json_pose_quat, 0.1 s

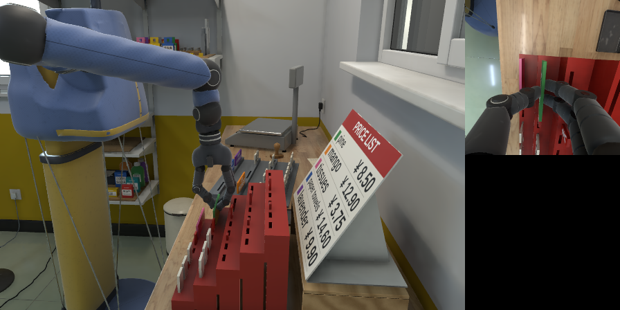R 653 -439 121, 7 1 -100, 98 17 7, 0, tips 0 -12 176, 15 10 177, -15 10 178. Base. Camera 950 -1421 586, -23 92 -30, 97 24 -1
{"arm": {"position": [0.653, -0.439, 0.121], "rotation": [0.024, 0.643, 0.765, 0.029], "gripper": 0.000, "thumb": [0.000, -0.012, 0.176], "index": [0.015, 0.010, 0.177], "middle": [-0.015, 0.010, 0.178]}, "base": [0.000, 0.000, 0.000]}

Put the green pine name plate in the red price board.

{"arm": {"position": [0.653, -0.439, 0.117], "thumb": [0.000, 0.012, 0.163], "index": [0.015, -0.009, 0.169], "middle": [-0.015, -0.010, 0.168]}}
